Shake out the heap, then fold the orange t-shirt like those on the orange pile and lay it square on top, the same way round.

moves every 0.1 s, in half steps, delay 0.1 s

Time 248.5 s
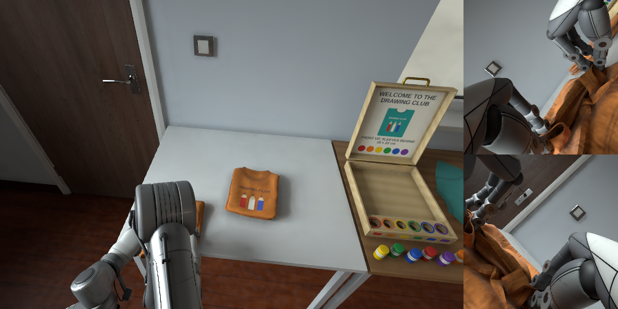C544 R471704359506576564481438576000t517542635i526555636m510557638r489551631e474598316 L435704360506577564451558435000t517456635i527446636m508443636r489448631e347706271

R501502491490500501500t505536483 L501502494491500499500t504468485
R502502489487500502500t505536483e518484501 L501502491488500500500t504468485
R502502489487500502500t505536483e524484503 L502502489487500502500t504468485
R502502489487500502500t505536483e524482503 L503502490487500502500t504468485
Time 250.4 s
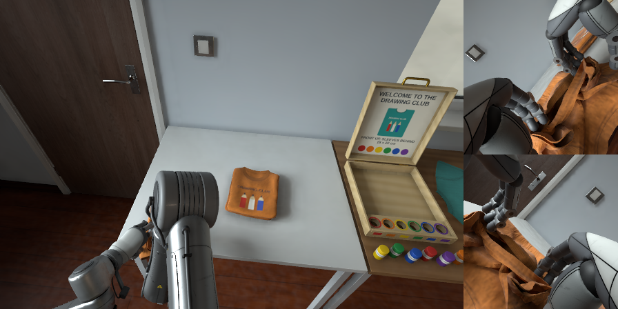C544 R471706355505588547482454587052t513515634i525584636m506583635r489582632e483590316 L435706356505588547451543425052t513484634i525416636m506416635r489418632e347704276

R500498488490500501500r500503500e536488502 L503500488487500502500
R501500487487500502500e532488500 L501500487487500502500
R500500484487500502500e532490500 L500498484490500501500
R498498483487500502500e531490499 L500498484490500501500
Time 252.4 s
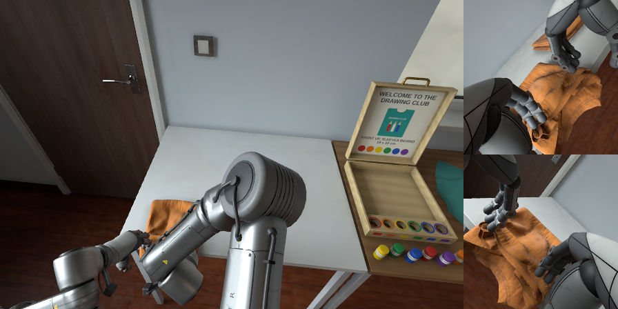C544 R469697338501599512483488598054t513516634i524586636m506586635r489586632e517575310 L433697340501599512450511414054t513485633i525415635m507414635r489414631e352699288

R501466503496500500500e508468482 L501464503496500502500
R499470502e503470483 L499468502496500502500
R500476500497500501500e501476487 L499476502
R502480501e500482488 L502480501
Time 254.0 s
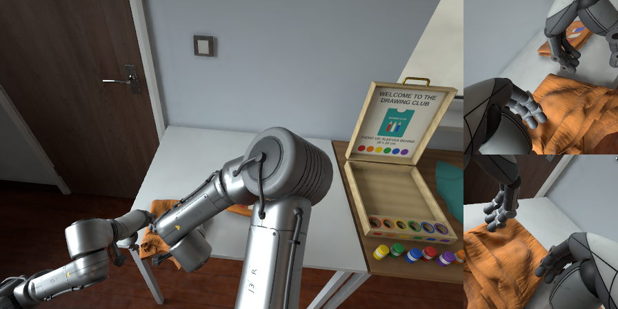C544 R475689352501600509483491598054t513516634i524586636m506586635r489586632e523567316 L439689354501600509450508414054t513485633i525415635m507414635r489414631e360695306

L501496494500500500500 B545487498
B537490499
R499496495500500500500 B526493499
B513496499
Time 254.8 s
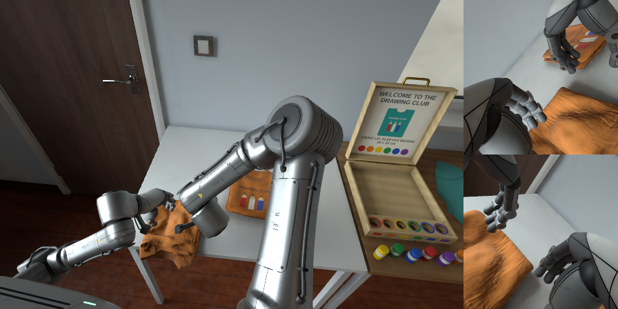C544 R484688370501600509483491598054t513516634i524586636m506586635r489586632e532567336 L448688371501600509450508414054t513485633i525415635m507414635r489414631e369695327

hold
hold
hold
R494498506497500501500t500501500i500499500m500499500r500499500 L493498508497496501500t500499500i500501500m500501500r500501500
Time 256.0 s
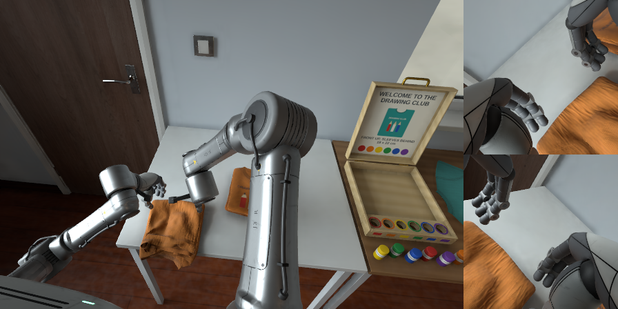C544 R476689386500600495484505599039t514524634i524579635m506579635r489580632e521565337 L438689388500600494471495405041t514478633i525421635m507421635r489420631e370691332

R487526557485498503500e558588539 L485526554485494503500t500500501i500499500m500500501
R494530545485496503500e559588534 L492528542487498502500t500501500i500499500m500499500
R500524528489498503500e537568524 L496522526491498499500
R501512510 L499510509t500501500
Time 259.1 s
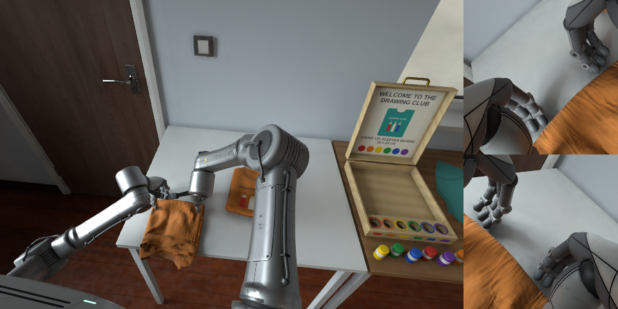C544 R473709398499599487484512598041t514522633i524579635m506579636r489580632e527591347 L437710400499599488474488404041t514478634i525421635m507420635r489420631e367691331

R501502498t500500501 L502504497
L502504497
Rt500501501
hold
hold
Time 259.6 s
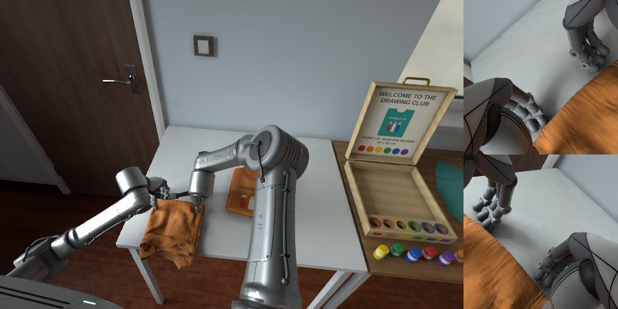C544 R473709398499599487484512598040t514523634i524579635m506579636r489580632e527592348 L437710400499599488474488404041t514478634i525421635m507421635r489420631e367691330

hold
R503502495t501504500i500498501m500496500r500496500 L500504496t501496500i500502500m500503500r500503500
R502504492t501506500i500496501m500494500r500494500 L500504493t501495500i500504500m500504500r500505500
R502504492i500496500m500494499 L499504490m500504500r500505500
R502504492t501505500i500493500m500494500r500494500 L499504490t501495500i500504500m500504500r500505500
R502504492t501505500i500493500m500494500r500494500 L501504491i500504500m500504500r500505500
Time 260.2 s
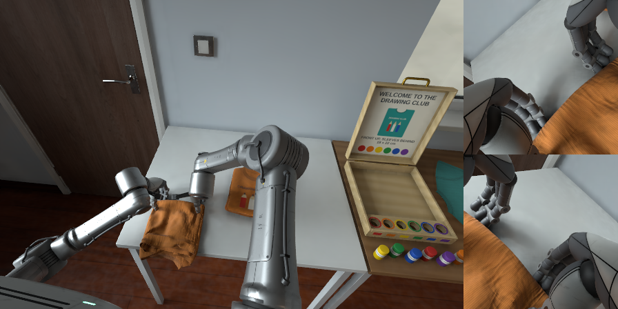C544 R473710397499599487484512598032t515526635i524576636m506574636r489575632e527592348 L436710399499599488474488404034t514474634i525424635m507424635r489424631e367692330

R501504491t501505500r500494500 L501504491t501497500i500504500m500504500r500505500
R501504491t501505500i500493500m500494500r500494500 L501504491t501497500i500504500m500504500r500505500
R501504491t501505500i500493500m500494500r500494500 L498504492t500497500i500504500m500504500r500505500
R502504489t501506500i500493500m500494500r500494500 L498504492t500497500i500504500m500504500r500505500
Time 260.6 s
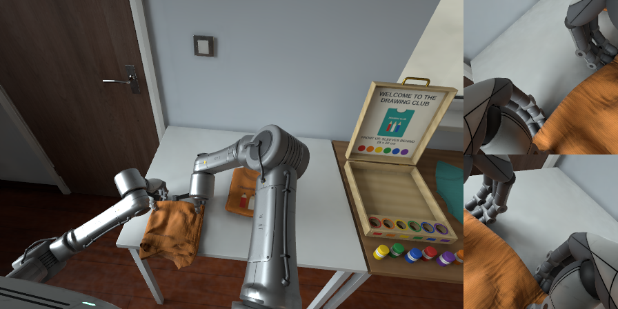C544 R474710396499599487484512598021t515531635i524569636m506567636r489568632e527591347 L436710397499599488474488404025t515470634i525429635m507429635r489430631e366692329

Rt501506499i500492499m500494499r500494500 L499504490t500497500i500504500m500504500r500505500
R501506491t501506500i500492499m500493499r500494500 L499504490i500505500m500504500r500505500
R502506489t501504500i500492499r500494500 L499504490t500498501i500505500m500504500r500505500
R502506489t500501499i500492499m500494499r500494500 L499504490t500498501i500505500m500505500r500505500
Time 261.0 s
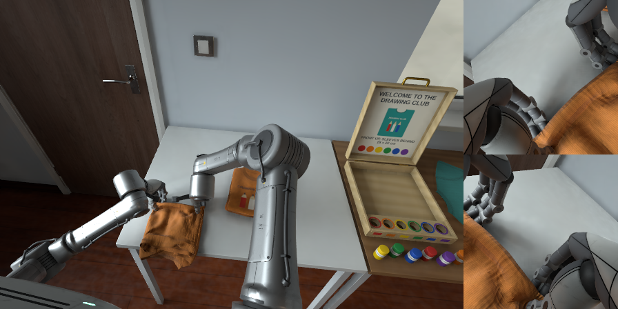C544 R474709395499599488484512598010t516534635i525561636m506560636r489559632e527590347 L436710396499599488474488404016t516466634i525434636m507434635r489437631e366693328

R502506489t500501499i500492498m500494499r500494499 Lt500497501i500506500m500505500r500505500
R502506492i499497499m500494499r500495499 L499506495t501496500i500506500m500505500r500505500
Rm500494499 Lt501495500i500507499m500506500r500505500
Rt501509498i498495498m500498498 Lt501494500i500508499m500506500r500505500
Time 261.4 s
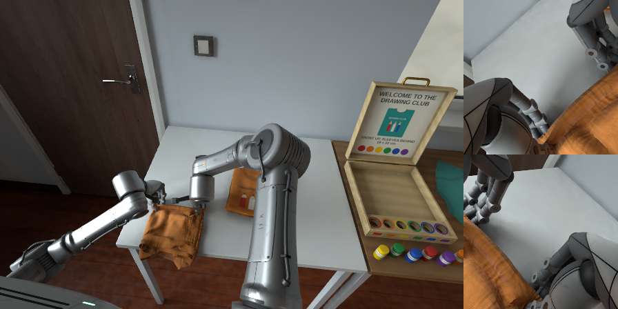C544 R474709394499599487484512598008t515532635i526556636m506556636r489553631e527590347 L436710395499599488474488404010t516463635i525437636m507438636r489442632e365693328

Rt502520494i497488496m500495497 Lt500499500i499508499m500507499r500505500
Rt504531489i496482493m500492495 Lm499503498
Rt504533487i496481492m499490495 Lt502484495i497510496m499507496
Rt504532487m499490495 Lt504471490i497515493m499510495
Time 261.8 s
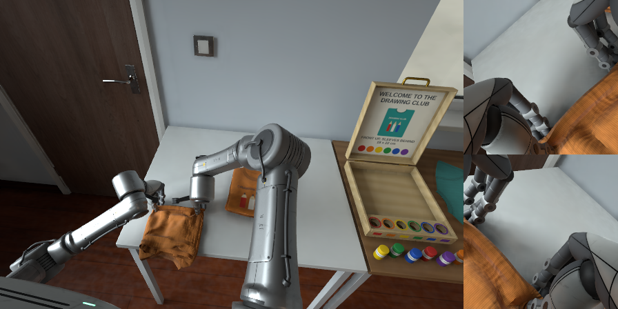C544 R474709393499599487484512598004t516536634i523555636m507556635r489552631e527590347 L436710395499599488474488404007t516465635i526442637m507441637r489448632e365693328

Rt504532486i498481491 Lt505462484i496519490m499512494
Rt504532486m500489495 Lt505464484i496519491
Rt504532487 Lt504465484m499512494
Rt504532487 Lt504466485
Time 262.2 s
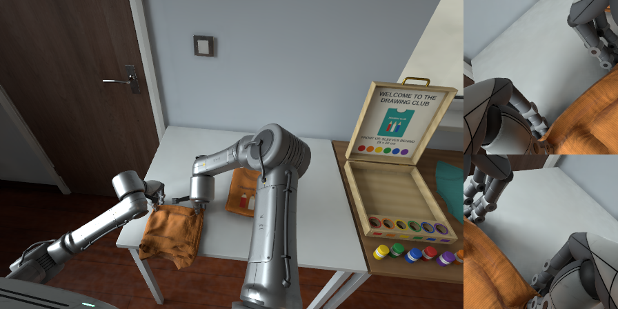C544 R474709393499599487484512598002t516537634i525554636m507556636r489552631e527590347 L436710395499599488474488404004t517461635i522442636m506442636r489448632e365693328

Rt504533486m499488494 Lt504466485
Rt504533486i495481491 Lt504466485
Rt504533486 Lt504466485
Rt504533486 Lt504466485
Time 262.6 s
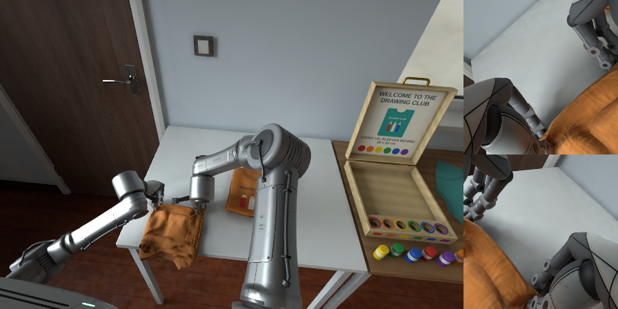C544 R474709393499599487484512598002t516537634i524554636m509556636r489552631e527590347 L436710395499599488474488404003t517461635i518442636m506442636r489448632e365693328

Rt504533486 Lt504466485
Rt504533486 Lt504466485
Rt504533486 Lt504466485
Rt504533486 Lt504466485
Rt504533486 Lt504466485
Rt504533486 Lt504466485
Rt504533486 Lt504466485
Rt504533486 Lt504466485
R502502497t504533486 L499502497t504466485
R502496497t504533486 L500496496t504466485
R500486496t504533486 L500486496t504466485
R501474494t504533486i496480491 L499472495t504466485
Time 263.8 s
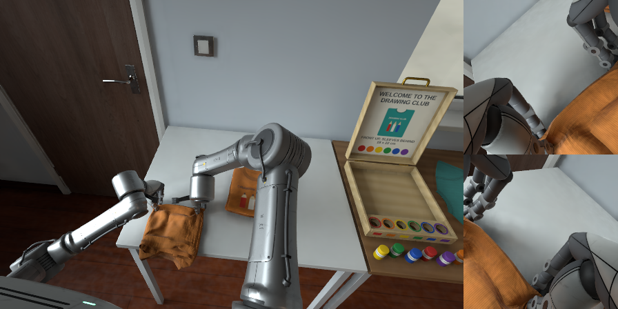C544 R474708393499599487484512598002t516537634i524554636m509556636r489552631e528589347 L436709395499599488474488404003t517461635i518441636m506443636r489448632e365693328

R501462491t504533486 L500460493t504466485
R501452491503500499500t504533486 L500450493500498500500t504466485
R501448491t504533486 L501446491t504466485
R502448489t504533486 L501446491t504466485
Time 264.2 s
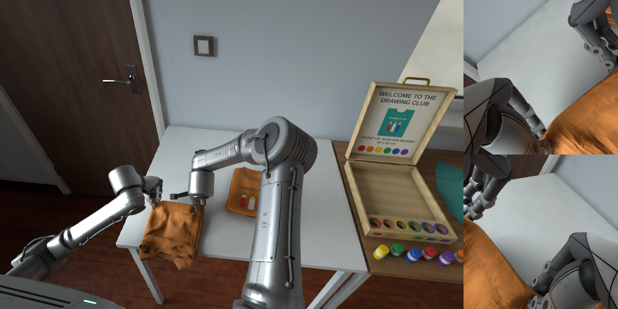C544 R474699392500599489484511598002t516537634i525553635m509556636r489552631e529582344 L435700394499599488475488404002t517461635i518441636m506443636r489448632e366690332

R502448489503500499500t504533486e503462483 L499446490503500499500t504467485
R503448488t504533486 L499446490t504467485e496476523
R501446487503500499500t504533486 L501446487504500500500t504467485e484464528
R501448487504500500500t504533486 L503446488504500500500t504466485e476452532
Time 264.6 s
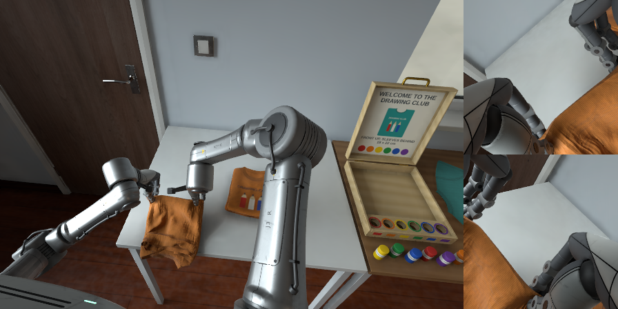C544 R474689390500600491484509598002t516537634i525553635m509556636r489552631e530573340 L435689392500600490475490404002t517461635i518441636m506443636r489448632e365685336

R503448488504500500500t504533486 L502446489504500500500t504466485e473448530
R503448488504500500500t504533486 L502446489t504467485e475444531
R503446488t504533486 L502446489503500499500t504467485e475442531
R503448490503500499500t504533486 L503446490504500500500t504467485e477440531
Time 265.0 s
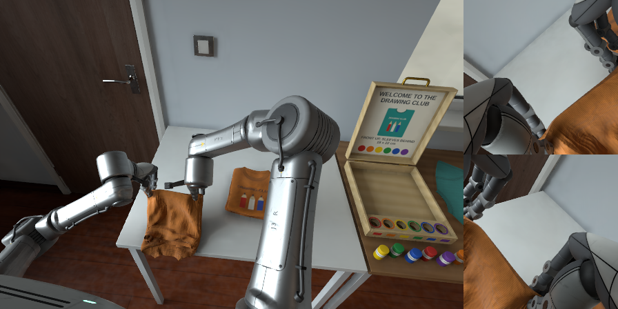C544 R474678388500600494484506599002t516537634i525553635m509556636r489552631e532565335 L436678390500600493475493404002t517461635i518441636m506443636r489448632e360674343

R504446493504500500500t504533486 L504446493504500500500t504467485e478438529
R505446496505500499500t504533486 L505446496504500500500t504467485e479434527
R506448497507502500500t504533486 L505446499505500499500t504467485e481434524
R510448499507502500500t504533486 L509446501507502500500t504467485e484434523
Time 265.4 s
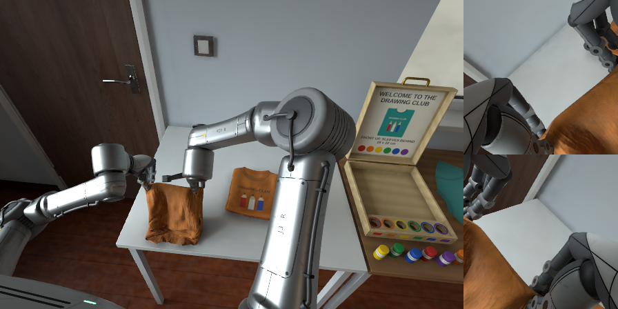C544 R475667388500600498485502599002t516537634i525553635m509556636r489552631e534559329 L436667390500600497474497403002t517461635i518441636m506443636r489448632e355660348

R513448498507502500500t504533486 L511446502507502500500t504467485e487432522
R514446499507502500500t504533486 L512448503507502500500t504467485e488432521
R515448502507500500500t504533486m496487494 L516448505505502499500t504467485e495432520
R517450503507500500500t504533486 L518448506507502500500t504467485e501440519
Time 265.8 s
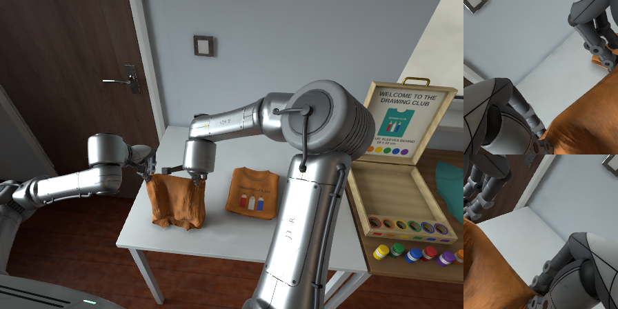C544 R477658388500600502486498599002t516537634i525553635m509556636r489552631e537554325 L438658391500600501473501404002t517460635i518441636m506443636r489448632e353650352

R521452503507502500500t504533486 L521450508507502500500t504467485e512456519
R526456506t504534486 L525456512507502500500t504467485e524474519
R530462513505502499500t504534486 L529460517505500499500t504467485e530480520
R534466520505502499500t504534486 L534466520505500499500t504467485e534480520
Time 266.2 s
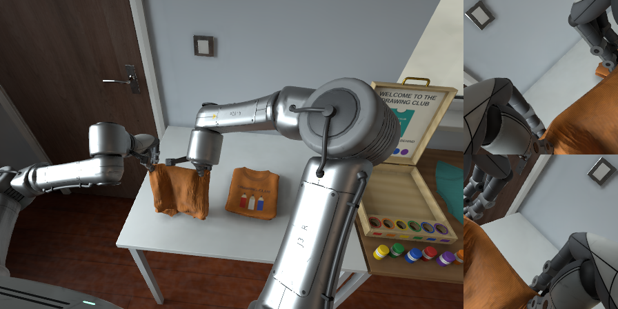C544 R482648391501600507487493599001t516537635i525553635m503555636r489552631e542550318 L444648394500600506472506404002t517460635i518441636m506443636r489448632e357639357

R536472521504502500500t504534486 L535472523505502499500t504467485
R533478522504502500500t504534486 L533478522505502499500t504467485
R528486516t504534486 L527482518t504467485
R519488511503500499500t504534486 L518488513503500499500t504467485
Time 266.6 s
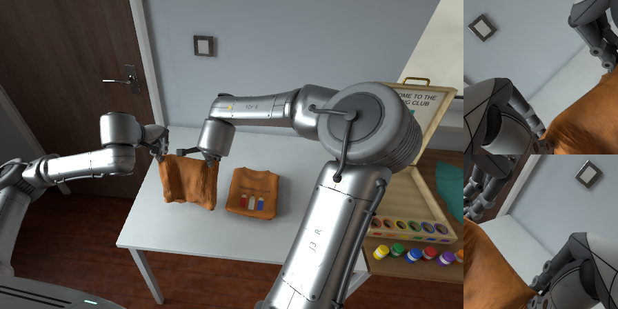C544 R488643395501600510488490599001t516537635i525553635m503555636r489552631e547550316 L450644398501600509471509405002t517460635i518441636m506443636r489448632e362636359

R512492507t504534486 L512490507t504467485
Rt504534486 Lt504467485
Rt504534486 Lt504467485
Rt504534485 L499500497502500501500t504467485
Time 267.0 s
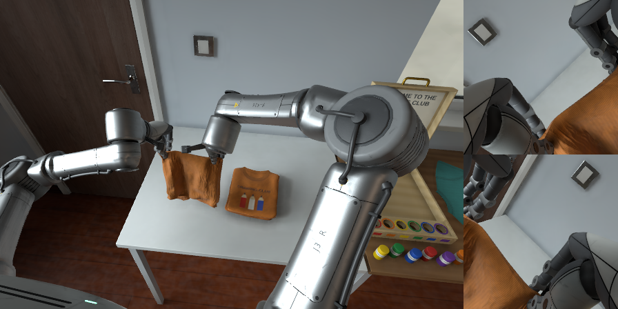C544 R490642397501599510488490599001t516537635i525554636m503555637r489552631e549551316 L452642400501600510471509405002t517460635i518441636m506443636r489448632e365635361

Rt504534485 Lt504467485
Rt504534485 L499498497t504467485
Rt504534485 Lt504467485
Rt504534485 Lt504467485
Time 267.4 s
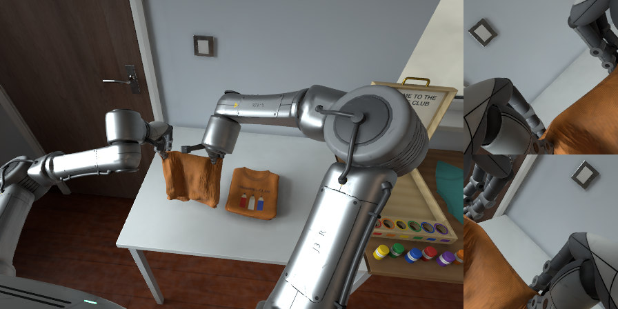C544 R490642397501599510488490599001t516537635i525554635m503555637r489552631e549551316 L452642400501599510471510405002t517460635i518441636m506443636r489448632e365635361

Rt504534485 L498498496t504467485
Rt504534485 Lt504467485
Rt504534485 Lt504467485
Rt504534485 Lt504467485
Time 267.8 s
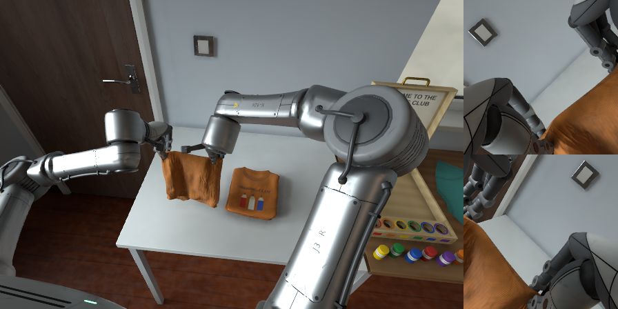C544 R490642397501599510488490599001t516537635i525554636m503555637r489552631e549551316 L452642400501599510471510405002t517460635i518441636m506443636r489448632e365635361

Rt504534485 Lt504467485
Rt504534485 Lt504467485
Rt504534485 Lt504467485
Rt504534485 Lt504467485
Rt504534485 Lt504467485
Rt504534485 Lt504467485
R502496497t504534485 Lt504467485
R506494501503500499500t504534485 L503494502503500499500t504467485
R510492506506502501500t504534485 L509492508505500499500t504467485
R518488513509502501500t504534485 L520488514508500498500t504467485
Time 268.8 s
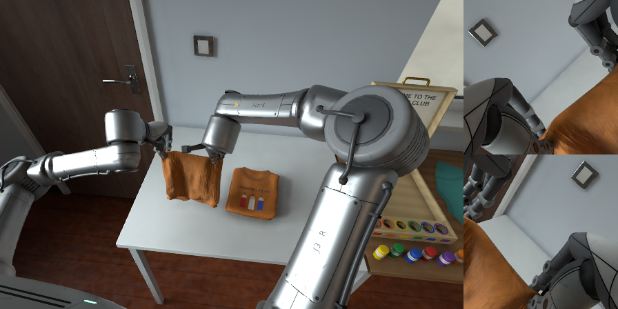C544 R491642397502599512488489599001t516537635i525554636m503555637r489552631e549550315 L452642401501599511471511405002t517460635i518441636m506442636r489448632e366635361

R527484518513500498500t504534485 L526484520513502498500t504467485
R533480522515500497500t504534485e521508496 L532480524515502497500t504467485
R537480524517502498500t504534485e532518498 L537478528517502498500t504467485
R540480526519502499500t504534485e532518498 L540478531519502499500t504467485
